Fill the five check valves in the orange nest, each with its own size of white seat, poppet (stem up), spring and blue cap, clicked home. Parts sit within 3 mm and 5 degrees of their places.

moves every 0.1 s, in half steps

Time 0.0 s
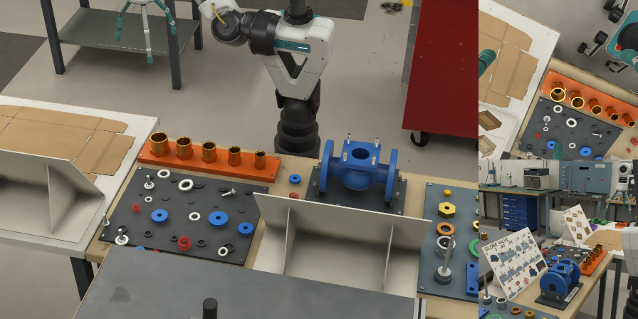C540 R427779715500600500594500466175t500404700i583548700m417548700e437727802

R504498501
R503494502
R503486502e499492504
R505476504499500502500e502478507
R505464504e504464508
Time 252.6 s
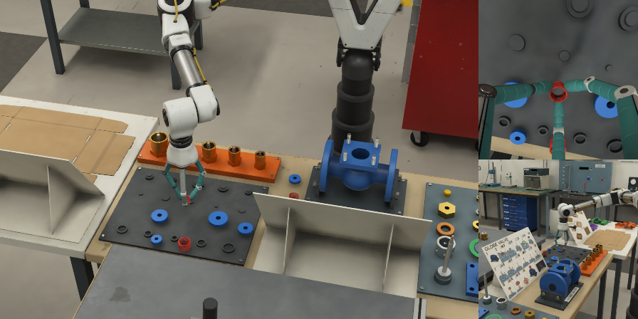C540 R457846622499600500588500452018t500485698i513508699m487508699e451748712

R534466617e464482606
R534466617e470482608
R532466616
R532466616
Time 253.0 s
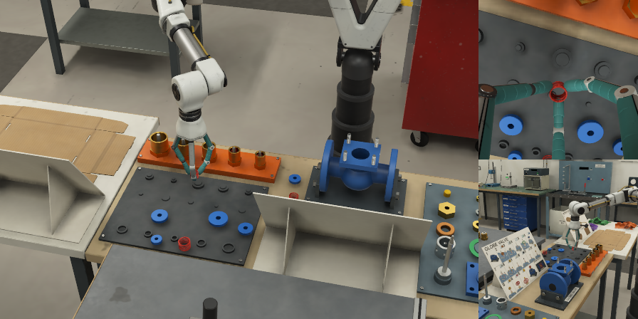C540 R462841643499600499588500452018t500485698i513508699m487508699e445745731

R531466614
R530468612
R528472605
R526478591
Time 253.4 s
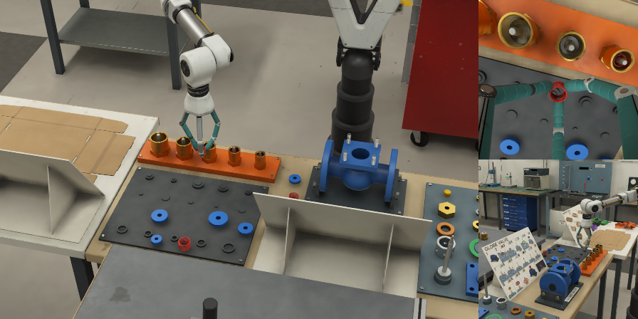C540 R467835663500600499588500452018t500485698i513508699m487508699e443742749

R523486575
R517496553
R512504534t500514495m520486491
R507506518
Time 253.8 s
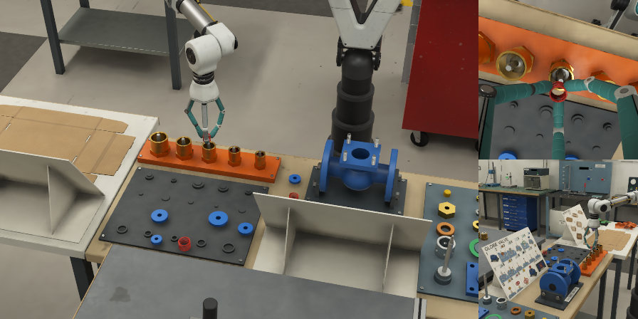C540 R470834673500600500588500452018t500485698i513508699m486508699e444741759

hold
hold
Rt500516495i479489492m521486491
hold
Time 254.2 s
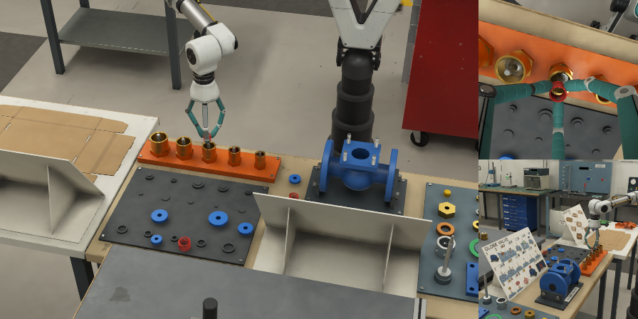C540 R470835674500600500588500452018t500485698i513508699m486508699e444741760

hold
hold
R506504502t500514495i482489492m520487491
R508512503
R508520503
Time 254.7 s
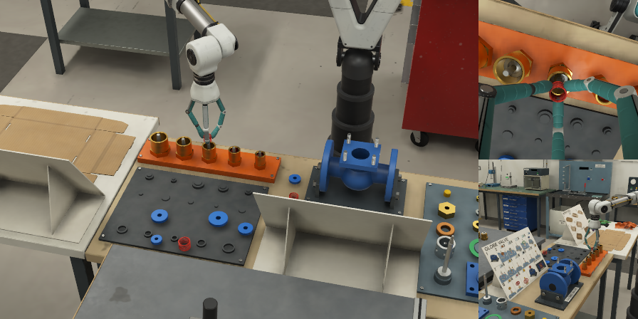C540 R471836675500600500588500452018t500485698i513507699m486508699e444742759

R504524501
R502524501
R502520501t500515495i480489492m521486491
hold
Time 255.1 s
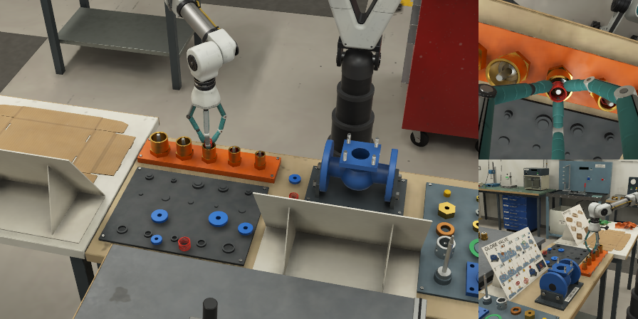C540 R471841675500600500588500452018t500485698i513507699m486508699e444742758

hold
R503498502
hold
Ri481489492m520486491
Rt500511497i486492495m515490494
Rt500504499i495497498m505497498
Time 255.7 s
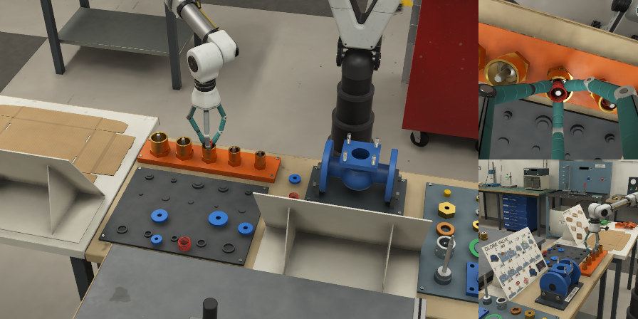C540 R471841675500600500588500452018t500485698i513508699m486508699e444742758

R503498502t500499500i501500500m499500500
Rt500499500i501500500m499500500
Rt500498500i501501500m499500500
Rt500498500i502501500m498501500
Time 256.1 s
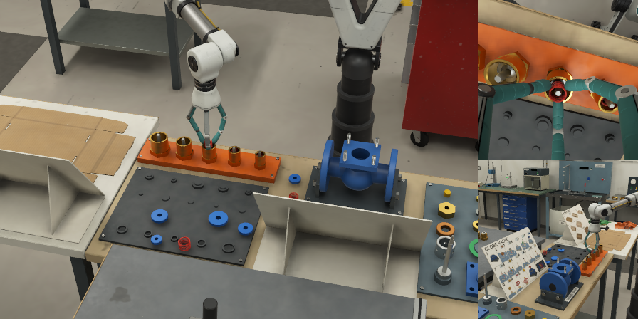C540 R471841675500600500588500452022t500482698i514508699m484509699e444742758

Rt500494500i507503500m495503500
Rt500494500i508504500m494504500
Rt500496501i509505501m493504501
Rm493504501
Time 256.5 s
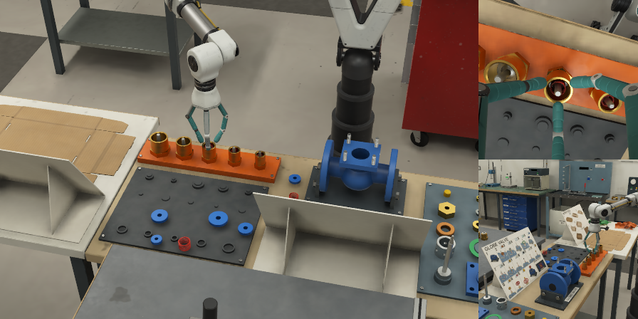C540 R471841675500600500588500452036t500476699i522513699m479512699e444742759

Ri501500501m494504502
Ri499499500m500500501
Ri498499500m503499500
R504490501
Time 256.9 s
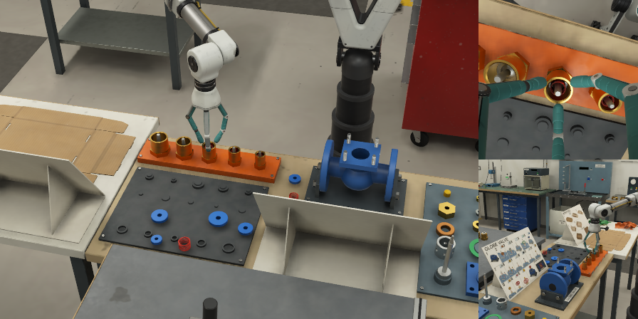C540 R471841675500600500588500452037t500476699i522512699m478513700e444742758

R504480501
R506468499
R512460494
R535464477
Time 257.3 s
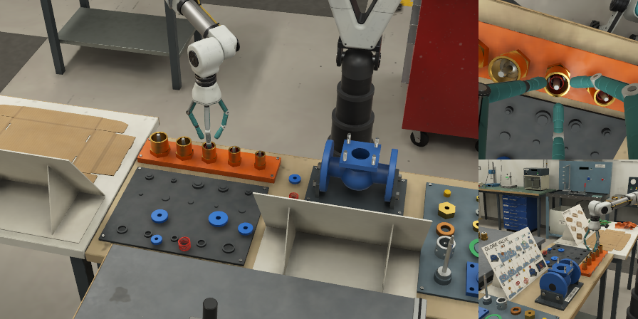C540 R472836674500600500588500452036t500476699i521512699m479513700e444742759

R560476461
R582496442e495510418
R593510435e500512399
R597520433e506516391
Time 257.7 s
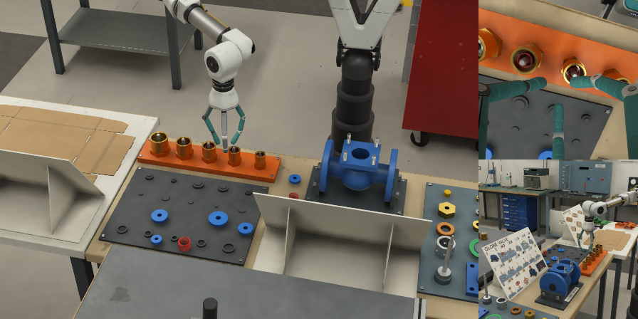C540 R486836664500600500588500452036t500476699i521512699m479513700e443743745

R600522433e511518390
R601524434e518524391
R601524434e524524393
R600524433e532526393
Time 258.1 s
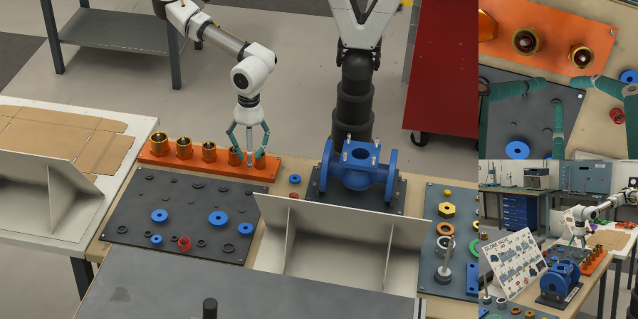C540 R503841653500600501588501452036t500476699i521512699m479513700e447747724

R600524433e538524395
R600524433e545524396
R598524434e548522401
R590520438
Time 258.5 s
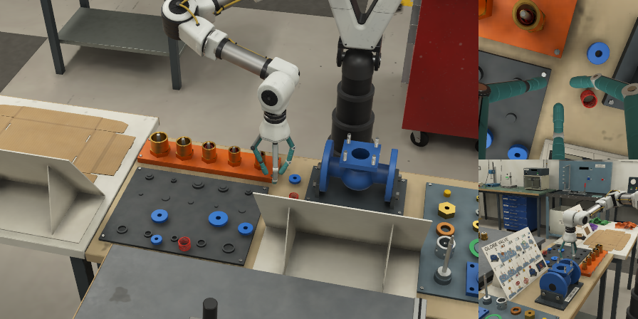C540 R521845641500600501588500452036t500476699i521512699m479513700e455752704

R579518447
R562512459
R545510471
R527504485
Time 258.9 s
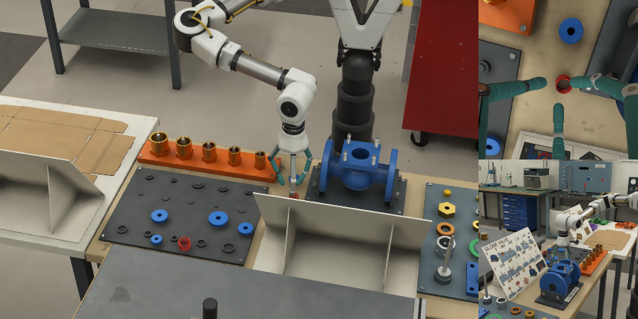C540 R531848633500600501588501452036t500476699i521512699m479513700e463755692

hold
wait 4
R502498501
hold
hold
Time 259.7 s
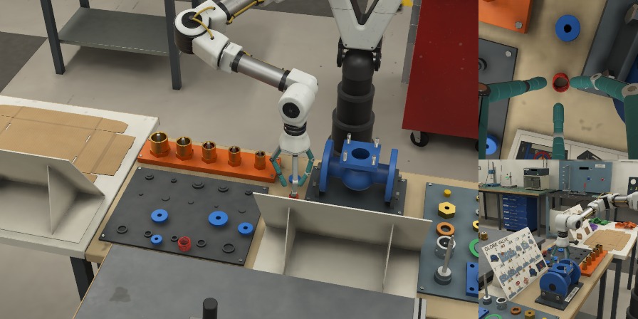C540 R532848633500600500588500452036t500476699i521512699m479513700e464755691

R503518500
R504536498
R506546499
R504540498
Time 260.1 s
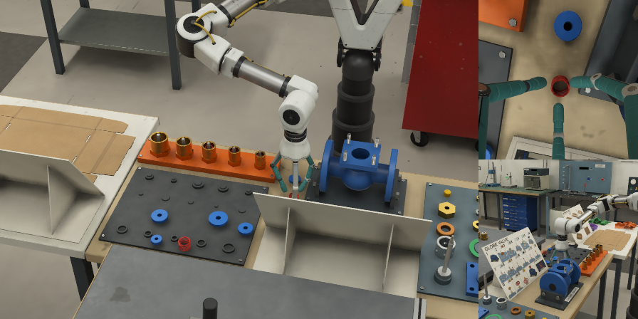C540 R532854632500600500588500452036t500476699i521512699m479513700e465758691

R503530500
R503520502
hold
hold
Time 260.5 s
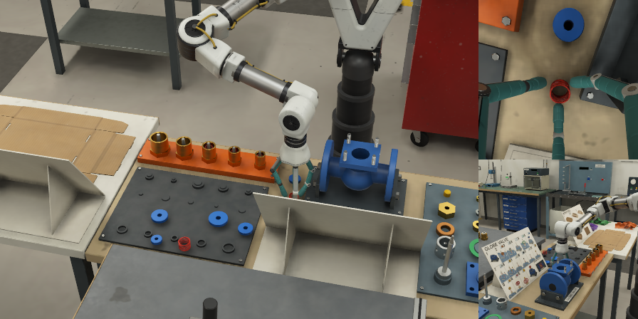C540 R532858632500600500588500452036t500476699i521512699m479513700e466760691

R502498501
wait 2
Rt500505500i496498500m504497500
hold
Rt500505500i496498500m504497500
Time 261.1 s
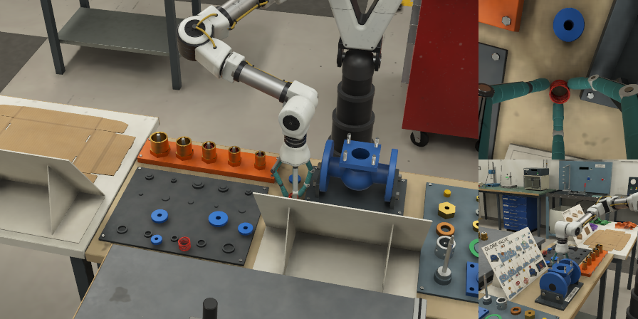C540 R532858632500600500588500452028t500480699i518510699m482510700e466760691

Rt500503499i496498499m504497499
Rt500510497i487493496m513493495
Rt500514495i482490493m519490493
R502494501
